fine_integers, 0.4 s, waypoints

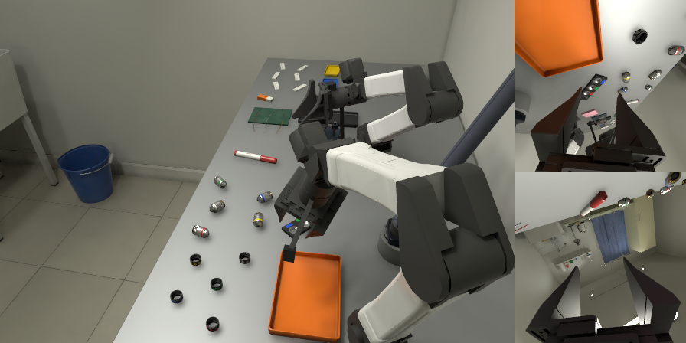R 277 -346 114, 92 36 -13, -35 93 10, 75. L 229 70 99, 20 -47 -86, 91 -24 34, 60. Camera 153 681 687, 19 -79 -59, -98 -22 -3
27688,-34579,11380,-2330,16950,3558,7500,22929,7011,9884,21289,15163,-1516,6000

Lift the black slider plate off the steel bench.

27688,-34582,11379,-2329,16950,3557,7500,19325,-6269,4604,25884,13023,-3860,6028
